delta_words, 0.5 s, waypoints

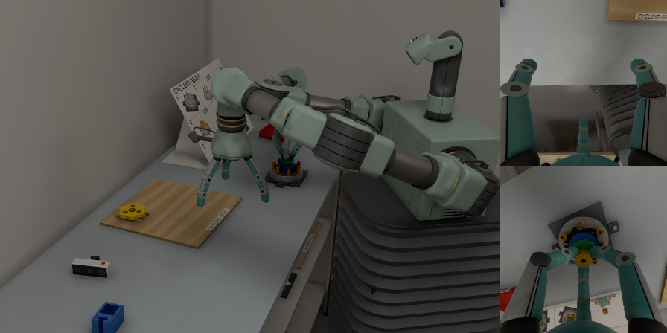R 141 756 1734, 1 100 0, -94 0 -33, 21, tips 0 -18 147, 16 10 146, -16 9 146. L -26 611 1185, 0 100 0, -18 0 98, 142, tips 0 82 147, 71 -41 147, -71 -41 147. Base. Camera 842, 1 42 91, 100 -3 0

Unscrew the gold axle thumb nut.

R up 1 ccw 76 close 15t500509496i490493495m511494495 L right 0 tipaway 0 B500500500
